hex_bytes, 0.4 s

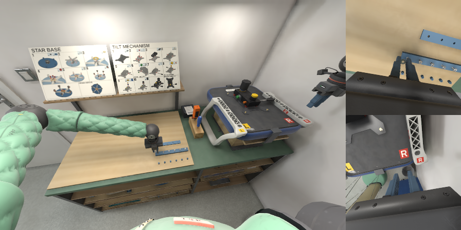R 708 363 459, 0 100 0, 99 0 16, 24. L -124 727 414, 0 100 0, 99 0 17, 15. Base. Head -6 43. Camera 1533, 0 69 73, 100 0 0

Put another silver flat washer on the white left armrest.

7FC7F47F6800800800C8580389B8458057FF817FFF800800800800800
